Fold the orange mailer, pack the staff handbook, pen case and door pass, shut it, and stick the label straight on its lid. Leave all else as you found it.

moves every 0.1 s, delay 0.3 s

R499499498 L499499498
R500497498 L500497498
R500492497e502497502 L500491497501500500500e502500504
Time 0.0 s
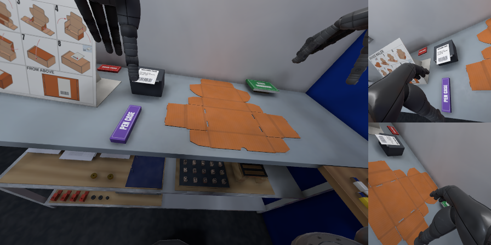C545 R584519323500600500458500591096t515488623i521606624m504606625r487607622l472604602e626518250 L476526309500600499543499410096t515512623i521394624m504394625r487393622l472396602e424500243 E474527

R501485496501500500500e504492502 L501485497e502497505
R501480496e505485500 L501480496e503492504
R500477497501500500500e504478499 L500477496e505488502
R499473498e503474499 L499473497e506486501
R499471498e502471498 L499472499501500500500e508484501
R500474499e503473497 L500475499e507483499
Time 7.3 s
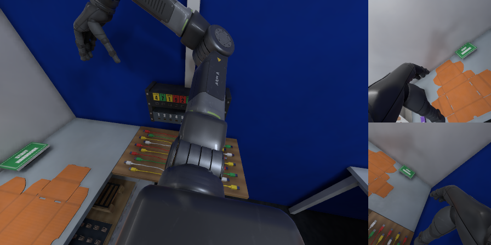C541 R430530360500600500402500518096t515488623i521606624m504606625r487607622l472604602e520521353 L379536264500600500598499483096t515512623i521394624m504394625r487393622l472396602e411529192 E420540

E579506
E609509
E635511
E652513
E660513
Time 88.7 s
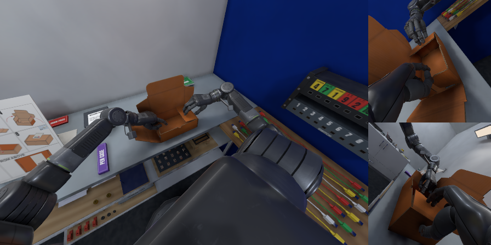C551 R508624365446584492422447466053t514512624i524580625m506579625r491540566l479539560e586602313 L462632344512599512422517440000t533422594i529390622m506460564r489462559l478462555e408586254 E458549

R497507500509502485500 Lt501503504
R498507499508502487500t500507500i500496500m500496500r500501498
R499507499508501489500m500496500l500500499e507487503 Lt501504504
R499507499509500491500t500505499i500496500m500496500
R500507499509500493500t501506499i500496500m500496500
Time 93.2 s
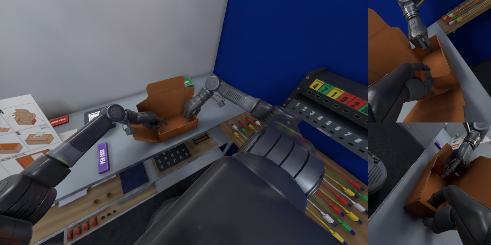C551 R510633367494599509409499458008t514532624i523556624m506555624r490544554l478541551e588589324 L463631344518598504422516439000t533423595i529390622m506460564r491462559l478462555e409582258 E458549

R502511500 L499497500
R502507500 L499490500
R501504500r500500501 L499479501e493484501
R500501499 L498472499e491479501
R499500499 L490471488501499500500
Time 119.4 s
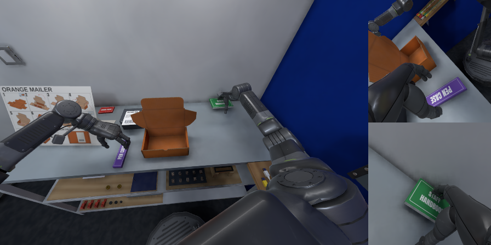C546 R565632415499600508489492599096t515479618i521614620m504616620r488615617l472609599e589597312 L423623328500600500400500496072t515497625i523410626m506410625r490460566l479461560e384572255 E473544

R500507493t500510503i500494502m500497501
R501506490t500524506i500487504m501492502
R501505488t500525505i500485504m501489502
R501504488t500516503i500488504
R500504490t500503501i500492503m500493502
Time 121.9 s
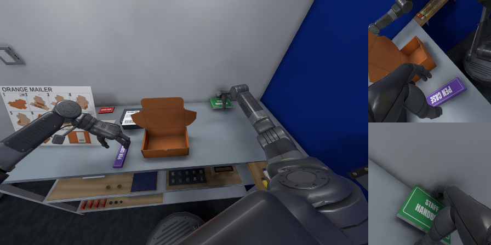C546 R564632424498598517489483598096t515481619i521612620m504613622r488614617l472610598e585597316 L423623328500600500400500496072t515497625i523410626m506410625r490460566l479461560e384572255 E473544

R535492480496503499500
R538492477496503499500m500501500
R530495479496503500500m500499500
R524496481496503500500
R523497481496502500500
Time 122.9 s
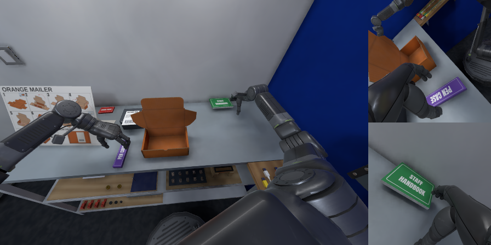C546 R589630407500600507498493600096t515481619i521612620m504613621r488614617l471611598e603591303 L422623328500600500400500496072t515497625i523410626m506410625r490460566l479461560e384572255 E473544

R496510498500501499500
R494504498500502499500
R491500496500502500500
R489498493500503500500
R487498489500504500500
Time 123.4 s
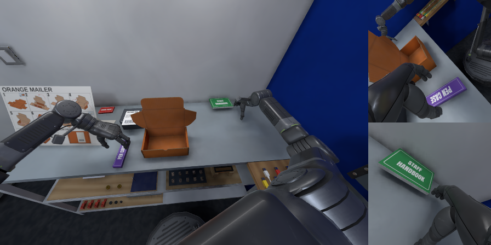C546 R590636405500600505500495600096t515481619i521612620m504613621r488614617l471611598e604593301 L422623328500600500400500496072t515497625i523410626m506410625r490460566l479461560e384572255 E473544

R485498487500505500500
R485498486500505500500
R486499486500505500500
R487499486500504500500i501501500
R489498487500504500500e504500494
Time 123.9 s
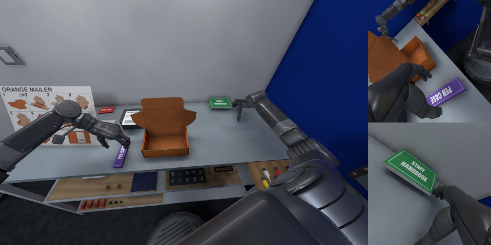C546 R584636401501600505507495600096t515481619i521612620m504613621r488614617l471611598e604595298 L422623328500600500400500496072t515497625i523410626m506410625r490460566l479461560e384572256 E473544

R491498488500503500500
R494498492
Ri500499500
R501496499500501500500
R503493500
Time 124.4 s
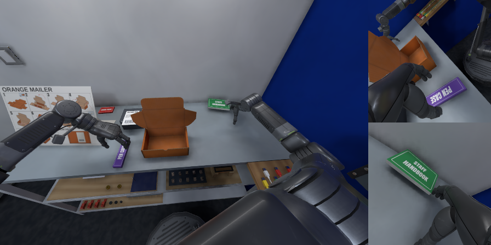C546 R578636395501600506514494599096t515481619i521613620m504613621r488614617l471611598e606595296 L422623328500600500400500496072t515497625i523410626m506410625r490460566l479461560e384572256 E473544

R502487502502502500500
R497483507504503499500
R484486519506504499500
R472493530506504499500
R465498539506503499500
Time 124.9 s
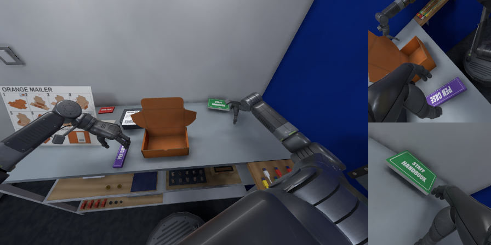C546 R579633396501600507517493598096t515481619i521612620m504613621r488614617l471611598e606595296 L422623328500600500400500496072t515497625i523410626m506410625r490460566l479461560e384572256 E473544

R466499541505503499500
R474499534504501499500
R484499523
R494499510
R499499502
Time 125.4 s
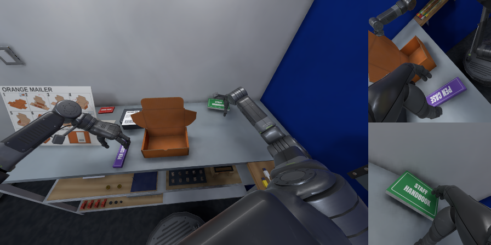C546 R564630415503599516522483596096t515481619i521612620m504613621r488614617l471611598e587600311 L423623328500600500400500496072t515497625i523410626m506410625r490460566l479461560e384572255 E473544

hold
hold
hold
R501501508500498500500
R502504516500496500500
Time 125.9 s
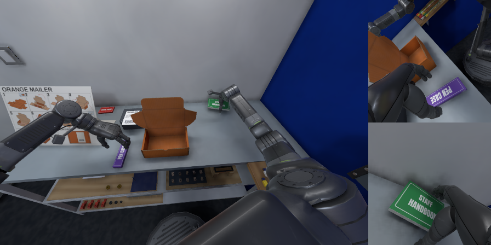C546 R562631418504598517522482596096t515481619i521612620m504613621r488614617l471611598e584600313 L423623328500600500400500496072t515497625i523410626m506410625r490460566l479461560e384572255 E473544

R502507514
R500508506499499500500
R500507500497500500500
R500504499495500501500
R500502499494500501500
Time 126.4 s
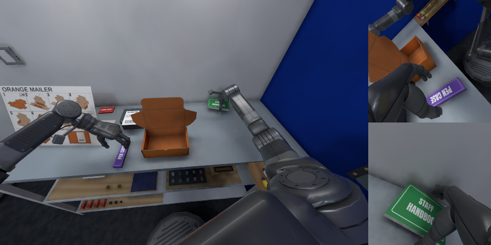C546 R563633423503599517518483597096t515481619i521612620m504613621r488614617l471611598e580599316 L423623328500600500400500496072t515497625i523410626m506410625r490460566l479461560e384572255 E473544

R499501499494500501500
R499500499496500501500
hold
hold
R500498500t500503502i500499501m500498502r500497502l500498501
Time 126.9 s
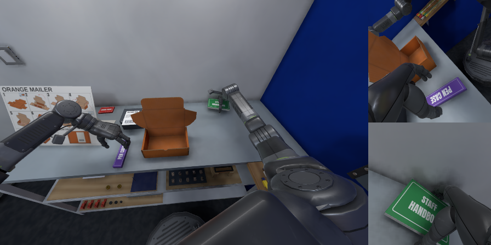C546 R563636423501600507519492598096t515481619i521613620m504613621r488614617l471611598e577597319 L423623328500600500400500496072t515497625i523410626m506410625r490460566l479461560e384572255 E473544

R501497501t500505503i500496502m500496503r500495503l500496503
R500497501t500506503i500496503r500495503l500496503
R500497501t500506503i500495503m500495503r499494503l500495503
Rt500506503i500495503m500495502r499494502l501494504
Rt500501500i500499500m500494501r500494501
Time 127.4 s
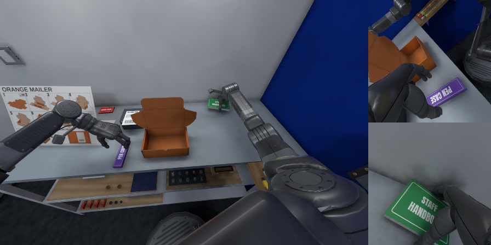C546 R563636424501600507519493598096t515484622i521610622m504610623r488610620l471608600e577597320 L423623328500600500400500496072t515497625i523410626m506410625r490460566l479461560e384572255 E473544

Ri500499500m500494500r500495500l500499501
Rm500495500r500501500l500499501
R499498498t500507502i500495502m500500501r501500500l500498501
R500495496t500515504i500492503m500499501r500498500
R500490494t500523505i500488504m500496501r500497501
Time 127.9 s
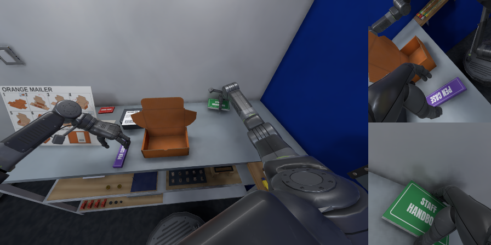C546 R563635424501600507519493598096t515484621i521608623m504603625r487604622l472603603e577596320 L423623328500600500400500496072t515497625i523410626m506410625r490460566l479461560e384572255 E473544

R500485491t500523505i500488504m500494501r500497501
R500480487t500525505i499484504m501490500r500496501l500498501
R500475482m501489500r500496501l500497502
R496465477501499500500
R491457472502498500500i500486504m501490500
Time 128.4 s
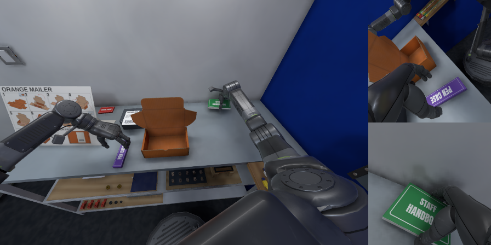C546 R563631421501600507519493598096t515488623i521607624m503605626r488605622l472600605e580596318 L423623328500600500400500496072t515497625i523410626m506410625r490460566l479461560e384572255 E473544

R486453469503497500500
R483453467503497500500e518491493
R482455467503497500500
R480456467503497500500
R478458467503497500500
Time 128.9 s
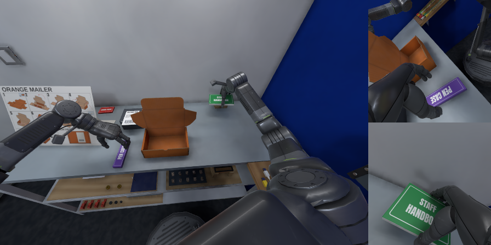C546 R558611408501599511515489598096t515487623i522606624m504604625r488605622l472596607e590594313 L422623328500600500400500496072t515497625i523410626m506410625r490460566l479461560e384572255 E473544

R476459466503497500500
R474461465503497500500
R471462464504498500500
R469465464504498500500
R468468464503497500500
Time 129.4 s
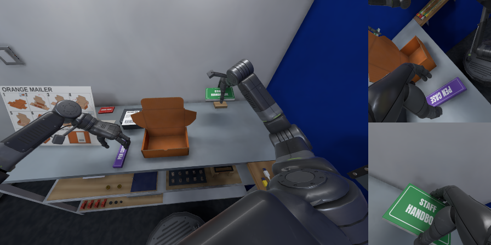C546 R547590391501598518510482598096t515487623i522606624m504604625r488605622l472596607e593591314 L423623328500600500400500496072t515497625i523410626m506410625r490460566l479461560e384572255 E473544

R465471463503497500500e485488517
R462472463503497500500e487478519
R461476464503497500500t499526505i499487504r501496501e489471519
R459478463503497500500e492460519
R457484462503497500500e495447518
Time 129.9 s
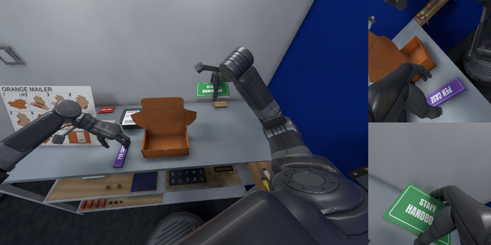C546 R531575373501597524506476597096t515487623i522606624m504604625r488605622l472596607e586585321 L423623328500600500400500496072t515497625i523410626m506410625r490460566l479461560e384572255 E473544

R457488463503497501500e491440516
R456494465503497501500e483442515
R454499465503497500500e472445515
R454506467503497500500e463452513
R455512469503497500500e458460510
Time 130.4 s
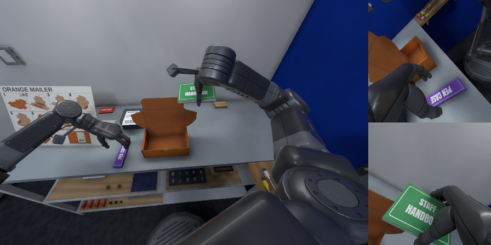C546 R507569354499595531501469595096t515486622i522606624m504604625r488605622l472596607e581560330 L423623328500600500400500496072t515497625i523410626m506410625r490460566l479461560e384572256 E473544

R458522472503497500500e453470508
R462530477503497500500e455478506
R467538483503497501500e457484503
R474544489503498501500e460489501
R483550494503498500500e465492500
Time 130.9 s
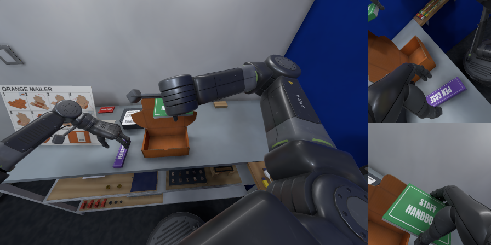C546 R487578341499593536496464593096t515486622i522606624m504604625r488605622l472596607e559541335 L423623328500600500400500496072t515497625i523410626m506410625r490460566l479461560e384572256 E473544

R491552500503498500500t500526505i498488503e473503501
R499553506e485515503
R504550508
R504531505500499500500
hold
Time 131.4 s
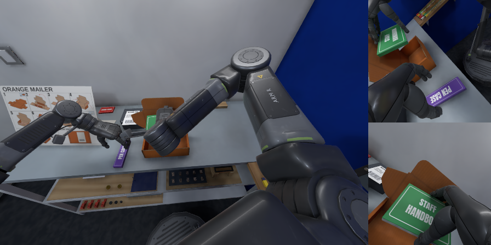C546 R479604340497591541493459591096t515486622i521606624m504604625r488604622l472596607e543540336 L423623328500600500400500496072t515497625i523410626m506410625r490460566l479461560e384572256 E473544

R501499499
hold
Ri499490503r500496501
hold
hold
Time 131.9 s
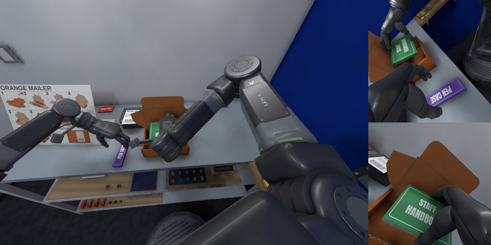C546 R480611341497591541493459591096t515486622i521605624m504604625r488604622l472596607e543544337 L423622328500600500400500496072t515497625i523410626m506410625r490460566l479461560e384572255 E473544

R501499499
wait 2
R500505501
R500512502
R500518501
R500520500
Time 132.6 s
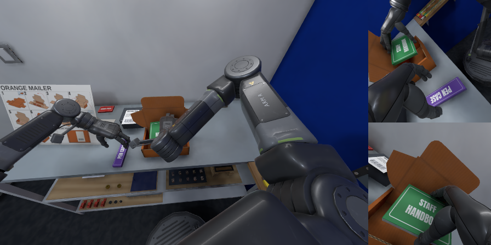C546 R480611341497591541493459591096t515486622i521606624m504604625r488604622l472596607e543545337 L423622328500600500400500496072t515497625i523410626m506410625r490460566l479461560e384572255 E473544

R501522499498501500500e496513501
R501523499495501500500e497511500
R501522499493500500500
R501520499493500500500
R501516499494500500500
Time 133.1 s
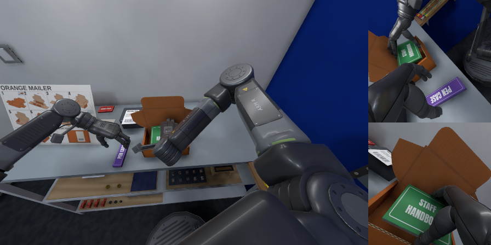C546 R480622342497592539493461592096t515486622i521606624m504604625r488604622l472596607e541552337 L423622328500600500400500496072t515497625i523410626m506410625r490460566l479461560e384572255 E473544

R500513499495500499500i500491503m500490501
R500509500495500499500
R500506500496500500500
hold
hold
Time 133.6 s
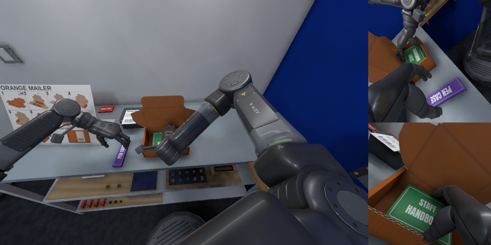C546 R480632342498596529493471595096t515487623i521606624m504604625r488605622l472596607e543556338 L423622328500600500400500496072t515497625i523410626m506410625r490460566l479461560e384572255 E473544

hold
Rt500512503i500495501m500494500r500498501l500501500 Lt500496500i500504500m500504500
Rt499500500i500501500m499500500r500499500l500501500
Rt500499500m500501500r500501500 Lt500499500i501499500m500501500
Rt500499499i500501500 Lt500491500i500503500m500504500r500500499l500500499
Lt500499500i500501500m500501500r499500500l500499500
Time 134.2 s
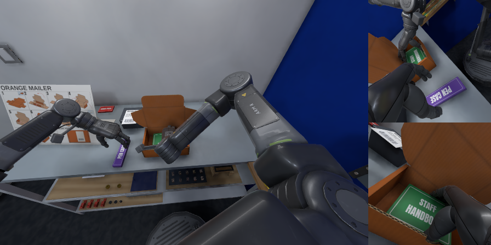C546 R480633342498596526493474596096t515487623i521607624m503605625r487606622l472596607e544556338 L423622328500600500400500496068t515495625i523412626m506411625r490460566l479461560e384572255 E473544

Lt500493500i500504500m500504500r500500499l500500499
R500497499501500500500t500499500 Lt500503500i500500499m500499500r500500501l500500501
R500493498504500500500t500499500
R500488498506500501500t500500499e494493500 Li500499500
R501482498508500501500r500498501
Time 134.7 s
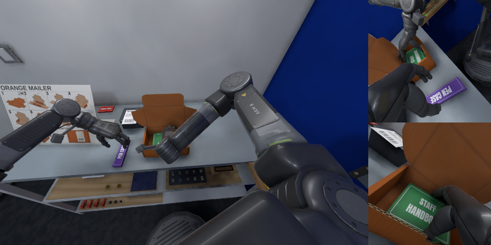C546 R480633342498596526493474596096t515486622i521607624m503607625r487607621l473595607e544556338 L423622328500600500400500496059t515489625i523415626m506415625r490460566l478461559e384572255 E473544

R501476498507500500500r500499500
R500471498506500500500r500501500l500502499 Lr500500499
R500467498504500500500t500501502m500502500r500502499l499506497
R501466498r500502499l500507497e506478499
R502460496m501502499l499510495e508473498
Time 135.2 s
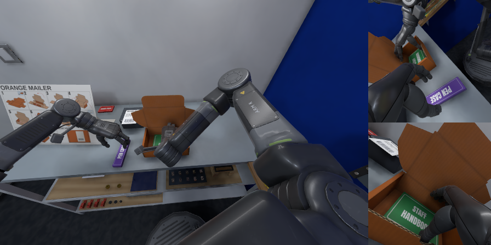C546 R480625342497593537493463593096t515485621i521607624m503606625r487605622l473595607e542552337 L423622328500600500400500496063t515492625i523414625m506414625r490460567l478461560e384572255 E473544

R504451494i500499500e513468496
R507445493500499500500e519468494
R510442494500498500500e527465492
R513443496499495500500i500503499e535466488
R517445499498491499500
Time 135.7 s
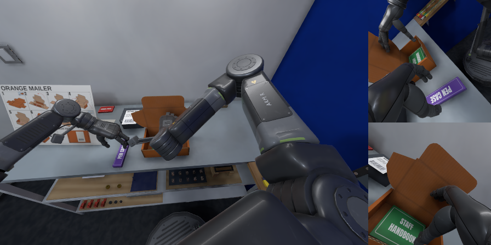C546 R481603340497592539493461592096t515486622i521605624m504608625r487608621l472605602e547538335 L423622328500600500400500496063t515492625i523414626m506414625r490460566l478461560e384572255 E473544

R522446503498489499500
R528450508498488499500
R534455514498488499500 L501507500500499500500
R538463520498487499500 L500522501500498500500
R541472527499487499500e567527466 L500531501500498500500
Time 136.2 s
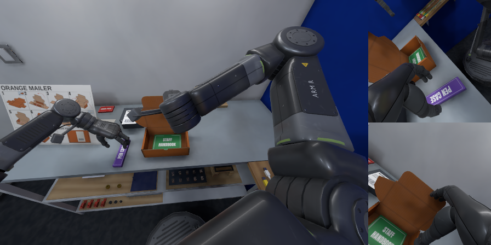C546 R489576340493593536480463591096t515487623i521607624m504608624r487608621l472605602e574526327 L423622328500600500400500496063t515492625i523414626m506414625r490460566l478461560e384572255 E473544

R543481532499488499500e558531465 L500528501
R544489535498488499500 L500519500
R543494537498488499500 L499514499
R542497540499488499500 L499510498
R540500541499487498500 L500506499
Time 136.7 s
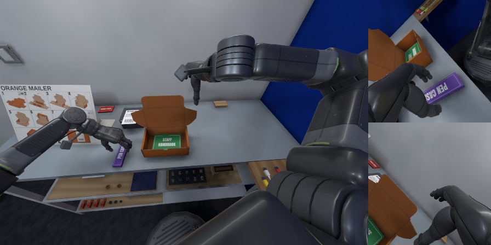C546 R509561353487594530460467586096t515486622i521607624m504608624r487608621l472606602e605539310 L423633329500600500400500494063t515492625i523414626m506414625r490460566l478461560e386578256 E473544

R538501541499487498500 L499502499
R537501542499488498500 L499501499
R536501544499488499500
R535500545499488499500
R533499546499489499500e487490515
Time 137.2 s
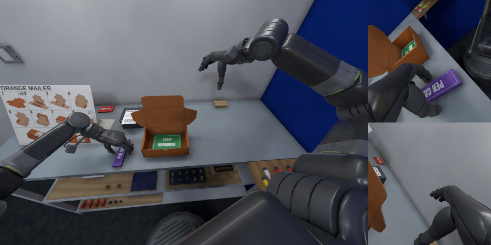C546 R530560374483596523441471576096t515486622i521607624m504608624r487608621l472606602e613549303 L423637329500600500400500494063t515492625i523414626m506414625r490460566l478461560e386580256 E473544

R532497547499492499500e482485519
R524496537500495499500
R512497517
hold
hold
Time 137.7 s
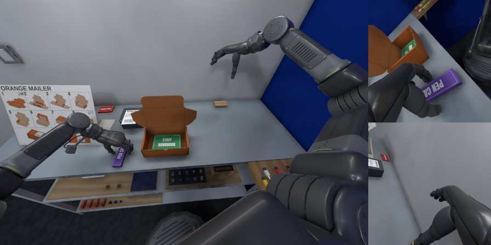C546 R547561398480597517428474565096t515486622i521607624m504608624r487608621l472606602e606544310 L422638329500600500400500494063t515493625i523414626m507414625r490460566l478461560e386580255 E473544

hold
hold
R499498499
Lt500496500i500504500m500505500
hold
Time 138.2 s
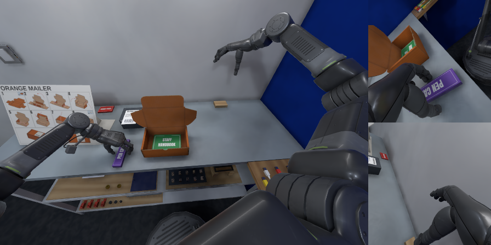C546 R549560401480597517427474564096t515486622i521607624m504608624r487608621l472606602e605544311 L422638329500600500400500494064t515493625i523414626m506414625r490460566l478461560e386580255 E473544

Li500505500
Lt500496500i500505500m500505500
Li500505500m500505500
Lt500496500i500505500m500505500
Lt500496500i500505500m500505500
Lt500496500i500505500m500505500
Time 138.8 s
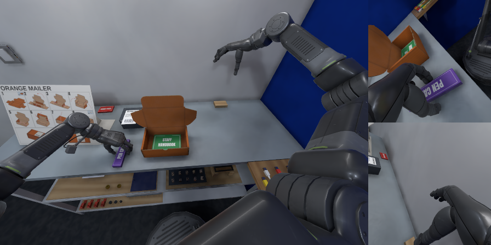C546 R549560401480597517427474564096t515486622i521607624m504608624r487608621l472606602e605544311 L422638329500600500400500494053t515488625i523420626m506421625r490460566l478461560e386580255 E473544

Lt500496500i500505500m500505500
Lt500495500i500506500m500505500
Li500506500m500505500
Lt500495500i500506500m500505500
Lt500499500i500506500m500501500
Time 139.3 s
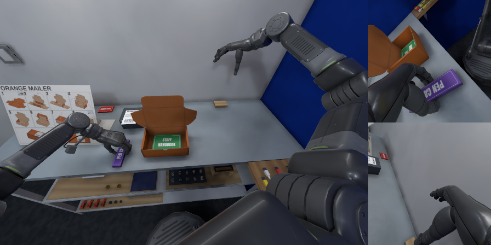C546 R549560401480597517427474564096t515486622i521607624m504608624r487608621l472606602e605544311 L423638329500600500400500494041t515484625i524427626m506428625r490460566l478461560e386580255 E473544

Lt500498500i500502500m500501500
Lt500490498i500504498m500504498r500500499l501500499
Lt501482496i499507497m500508497r500500497l501500497
Lt501477495i499510497m500510496
Lr500500497
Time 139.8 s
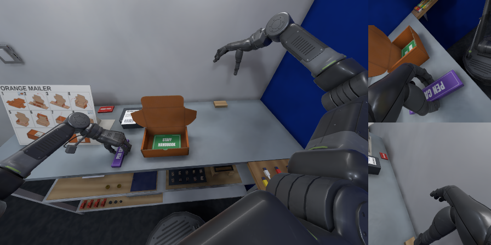C546 R549560401480597517428474564096t515486622i521607624m504608624r487608621l472606602e605544311 L422638329500600500400500494036t515482625i524431625m506431625r490460565l479461560e386580256 E473544

L500497499i499510498m499510497r500500497l501499497
L500495499t502479495
L500489499r500500497
L500484499r500500497l500500498
L503479498500496500500
